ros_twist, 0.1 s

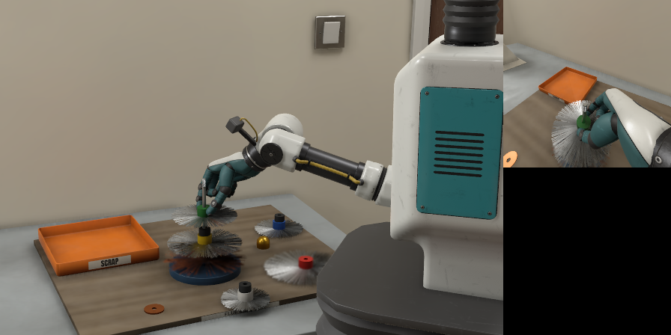R 535 -399 912, 31 43 -85, 81 -58 0, 14, tips 15 26 124, 15 65 126, 6 44 67, -10 40 60, -21 40 54. Base. Camera -97 1001 1468, 34 -89 -29, -93 -36 0

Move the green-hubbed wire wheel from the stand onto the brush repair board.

twist: {linear: {x: -0.006, y: 0.001, z: 0.210}, angular: {x: 0.00, y: 0.00, z: 0.00}}
gripper: {position: 0.000}
thumb: {thumb_x: 0.000, thumb_y: 0.000, thumb_z: 0.000}
index: {index_x: 0.000, index_y: 0.000, index_z: 0.000}
middle: {middle_x: 0.000, middle_y: 0.000, middle_z: 0.000}
ring: {ring_x: 0.000, ring_y: 0.000, ring_z: 0.000}
little: {little_x: 0.000, little_y: 0.000, little_z: 0.000}
cmd_vel: {linear: {x: 0.000, y: 0.000}, angular: {z: 0.00}}
